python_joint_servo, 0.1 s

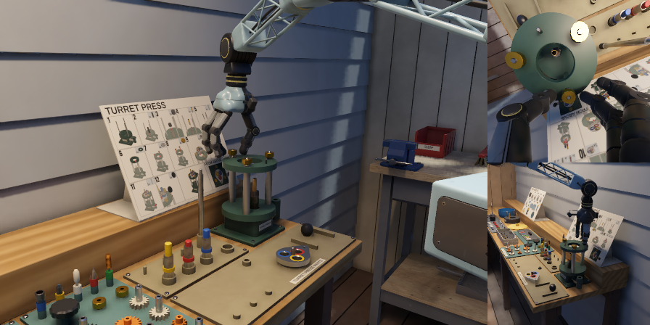R joints -4 65 -5 48 8 68 -91, 970 49 236, 0 5 -100, 1 100 5, 42, tips 0 -35 176, 30 59 178, 0 30 178, -30 59 178. Torso joints 703. Camera -99 604 488, 85 -47 -24, -48 -88 2
arm.servo_j([-0.073, 1.128, -0.092, 0.839, 0.147, 1.181, -1.584])
arm.gripper.move(0.042)
arm.move_thumb(0.000, -0.035, 0.176)
arm.move_index(0.030, 0.059, 0.178)
arm.move_middle(0.000, 0.030, 0.178)
arm.move_ring(-0.030, 0.059, 0.178)
torso.move(0.703)

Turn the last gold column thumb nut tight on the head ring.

arm.servo_j([-0.074, 1.128, -0.093, 0.840, 0.148, 1.181, -1.580])
arm.gripper.move(0.039)
arm.move_thumb(0.000, -0.029, 0.176)
arm.move_index(0.030, 0.058, 0.178)
arm.move_middle(0.000, 0.027, 0.179)
